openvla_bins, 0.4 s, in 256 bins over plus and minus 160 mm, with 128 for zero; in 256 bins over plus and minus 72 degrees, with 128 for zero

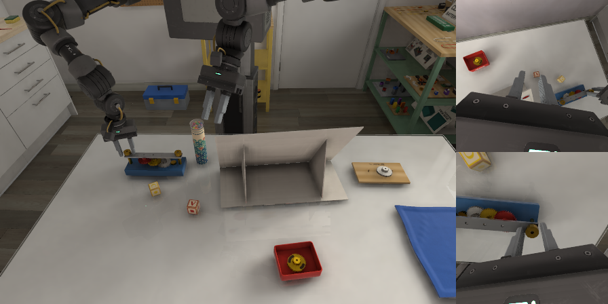R -371 -2 1062, 5 76 65, -97 19 -16, 34. L -41 -91 747, -27 95 16, -85 -31 43, 29. Base. Camera 758, -5 -76 -65

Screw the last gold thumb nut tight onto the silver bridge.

128 127 128 124 66 75 78 128 128 128 128 128 128 68 128 128 128
